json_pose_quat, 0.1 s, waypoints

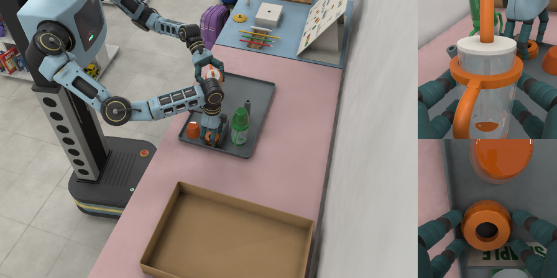R 575 -198 33, 0 -1 -100, 20 98 -1, 52, tips 19 -34 131, 19 35 131, -19 35 131, -19 -34 131. L 553 1 122, 55 -71 -45, -84 -49 -25, 51, tips 19 33 131, 19 -35 131, -19 -33 131, -19 32 131. Base. Camera 707 -1052 1060, -11 63 -77, 99 15 -1
{"right": {"position": [0.575, -0.198, 0.033], "rotation": [0.000, -0.098, -0.995, 0.003], "gripper": 0.052, "thumb": [0.019, -0.034, 0.131], "index": [0.019, 0.035, 0.131], "middle": [-0.019, 0.035, 0.131], "ring": [-0.019, -0.034, 0.131]}, "left": {"position": [0.553, 0.001, 0.122], "rotation": [0.161, 0.703, -0.481, 0.498], "gripper": 0.051, "thumb": [0.019, 0.033, 0.131], "index": [0.019, -0.035, 0.131], "middle": [-0.019, -0.033, 0.131], "ring": [-0.019, 0.032, 0.131]}, "base": [0.000, 0.000, 0.000]}

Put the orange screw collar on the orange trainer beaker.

{"right": {"position": [0.576, -0.198, 0.034], "rotation": [0.001, -0.090, -0.996, -0.003], "gripper": 0.050, "thumb": [0.019, -0.032, 0.131], "index": [0.019, 0.032, 0.131], "middle": [-0.019, 0.032, 0.131], "ring": [-0.019, -0.032, 0.131]}, "left": {"position": [0.553, 0.000, 0.122], "rotation": [0.165, 0.704, -0.479, 0.498], "gripper": 0.037, "thumb": [0.019, 0.003, 0.122], "index": [0.019, 0.012, 0.110], "middle": [-0.019, 0.012, 0.109], "ring": [-0.019, -0.012, 0.111]}}
